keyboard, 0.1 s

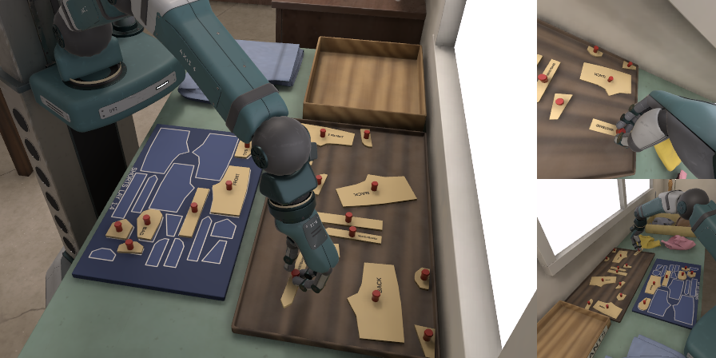R 44 656 508, -29 93 21, 68 35 -64, 7, tips 15 35 125, 24 56 126, 6 58 125. Base. Camera 738, 0 67 74, 100 0 0

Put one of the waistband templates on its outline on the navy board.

> a15 r2 w11 i1 e8 l1 x7
